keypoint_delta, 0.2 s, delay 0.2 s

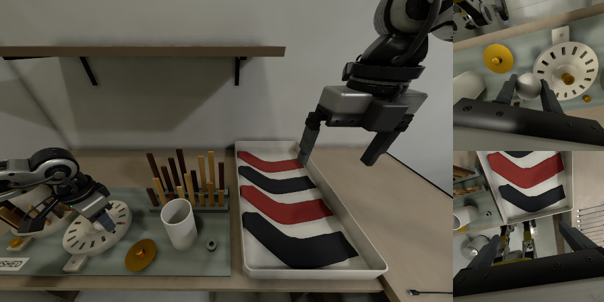R 203 172 221, 0 100 0, 100 0 -2, 110. L -344 409 231, 0 100 0, -90 0 44, 44. Base. Camera 547, 0 58 82, 100 0 0

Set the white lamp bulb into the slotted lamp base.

R500500500 L422499540500500489500501514 B500500500
